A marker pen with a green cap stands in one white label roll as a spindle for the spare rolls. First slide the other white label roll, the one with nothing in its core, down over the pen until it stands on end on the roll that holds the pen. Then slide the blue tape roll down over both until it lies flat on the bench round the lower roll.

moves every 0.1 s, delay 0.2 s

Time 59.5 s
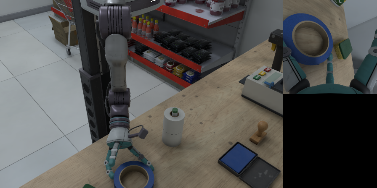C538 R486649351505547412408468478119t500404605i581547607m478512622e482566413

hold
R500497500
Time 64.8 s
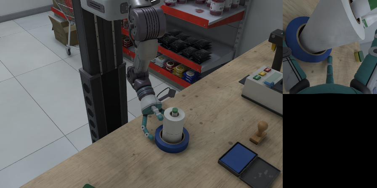C538 R515646391534544417418472451119t500406606i581547607m468519623e503569419

R488453525509496512500
R489459521508496510500
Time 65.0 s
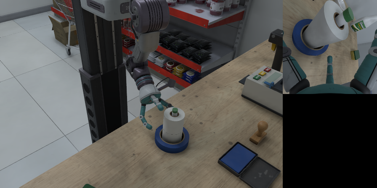C538 R514638396533550420421469447119t500406606i581547607m468519623e504562416

R493475513505497506500
R496490505502499503500
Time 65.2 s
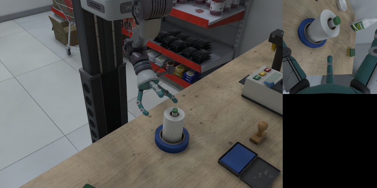C538 R512631400532557424424467444119t500406606i581547607m467519623e506551413

hold
hold
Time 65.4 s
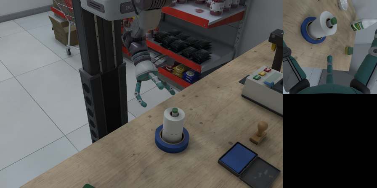C538 R510625404530562427427466441119t500406606i581547607m468519623e506544412

hold
hold
